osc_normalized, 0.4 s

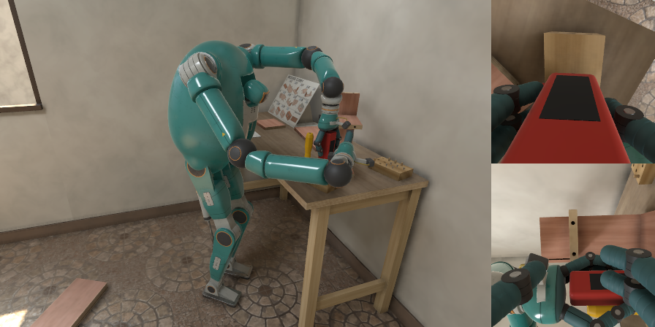R 535 -202 978, 9 100 0, 2 0 -100, 44, tips 0 -31 145, 12 30 146, -12 30 146. L 457 -99 907, 2 0 -100, -54 -84 -1, 42, tips 0 29 144, 12 -31 146, -12 -31 146. Base. Camera 517 -1191 1325, -30 86 -41, 94 33 1

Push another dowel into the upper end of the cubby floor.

[0.000, 0.000, 0.000, 0.000, 0.000, 0.000, 0.30, 0.000, 0.000, 0.000, 0.000, 0.000, 0.000, 0.000, 0.000, 0.000, 0.001, -0.002, 0.003, 0.000, 0.000, 0.000, 0.08, 0.000, 0.035, 0.006, 0.000, -0.018, 0.000, 0.000, -0.017, 0.000, 0.000, 0.000, 0.000]
